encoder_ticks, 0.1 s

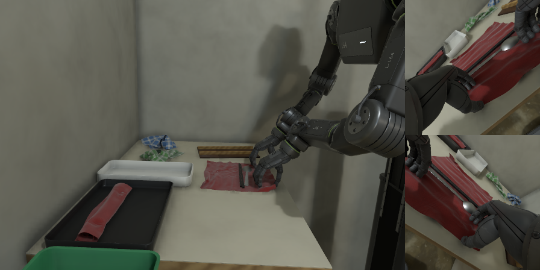R joints -8 46 -52 112 -18 -53 76, 314 -187 13, 1 3 -100, 100 -1 1, 37, tips 12 14 105, 18 64 105, 3 64 105, -11 65 102, -23 66 92. L joints 19 18 -85 97 -16 -75 88, 319 -26 13, 0 -4 -100, -100 5 0, 36, tips 13 -15 104, 18 -64 105, 3 -64 105, -10 -65 102, -23 -66 92. Torso joints 933. Base. Camera 483 853 373, 5 -97 -24, -100 -6 2
1955,2570,1462,3323,1845,1448,2912,37,12,14,105,18,64,105,3,64,105,-11,65,102,-23,66,92,2269,2256,1075,3156,1861,1200,3049,36,13,-15,104,18,-64,105,3,-64,105,-10,-65,102,-23,-66,92,933,0,0,2048

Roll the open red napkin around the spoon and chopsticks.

1955,2567,1462,3314,1842,1454,2913,37,12,14,104,18,64,105,3,65,105,-11,65,102,-23,66,92,2269,2256,1075,3153,1860,1203,3050,36,13,-15,104,18,-64,105,3,-64,105,-10,-65,102,-23,-66,92,933,0,0,2048
